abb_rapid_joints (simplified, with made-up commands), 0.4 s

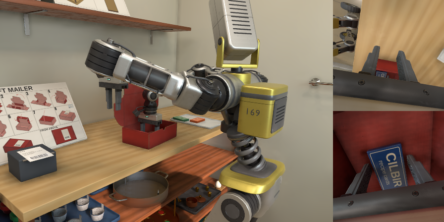R joints 98 8 -114 81 102 -69 -27, 460 1 877, 0 0 -100, 99 11 0, 70. L joints 125 54 -111 104 -69 93 -37, 419 253 1070, 0 0 -100, 99 10 0, 34. Torso joints 401. Base. Camera -361 889 1274, 62 -76 -21, -77 -63 3
T_ROB_R: MoveAbsJ [97.7,7.9,-114.1,80.9,102.0,-68.7,-27.2], v10, fine, tool0;
T_ROB_R: g_MoveTo 70.0;
T_ROB_L: MoveAbsJ [125.2,53.6,-111.5,104.3,-68.5,92.8,-36.9], v10, fine, tool0;
T_ROB_L: g_MoveTo 34.2;
Set_torso [400.8];
Set_base [0.0,0.0,0.0];

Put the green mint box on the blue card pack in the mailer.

T_ROB_R: MoveAbsJ [102.7,10.4,-109.9,83.2,105.2,-74.4,-27.5], v150, fine, tool0;
T_ROB_R: g_MoveTo 64.0;
Set_base [-0.1,0.0,0.0];
